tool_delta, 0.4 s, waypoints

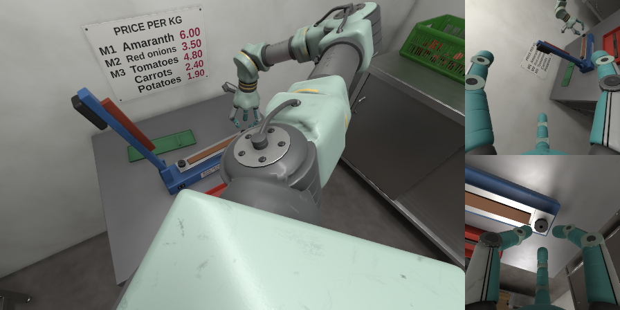R 48 548 606, -1 100 0, 91 1 41, 35, tips 0 -26 147, 22 13 146, -23 13 146. L -428 245 9, 38 7 92, 83 41 -38, 142, tips 0 82 147, 71 -41 147, -71 -41 147. Base. Head -73 51. Camera 689, 0 77 63, 100 0 0

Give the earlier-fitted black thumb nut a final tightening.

R499501545500501499501i500500500m500501500 L500500500500500500500 B500500500
